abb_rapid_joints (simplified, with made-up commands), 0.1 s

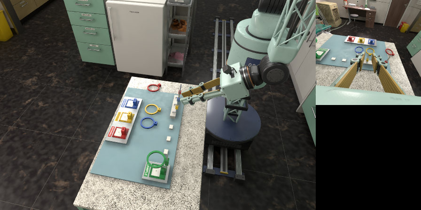R joints 8 44 130 85 -55 -6, 607 -360 140, 2 -83 -56, -100 -2 -1, 30. Torso joints 190. Base. Camera 1276 -342 788, -67 -15 -73, -21 98 0
MoveAbsJ [8.0,44.2,130.0,84.8,-55.4,-6.4], v10, fine, tool0;
g_MoveTo 29.7;
Set_torso [189.5];
Set_base [0.0,0.0,0.0];

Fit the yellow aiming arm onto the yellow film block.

MoveAbsJ [7.3,46.8,129.5,84.6,-56.8,-4.2], v150, fine, tool0;
Set_base [0.1,0.1,0.0];
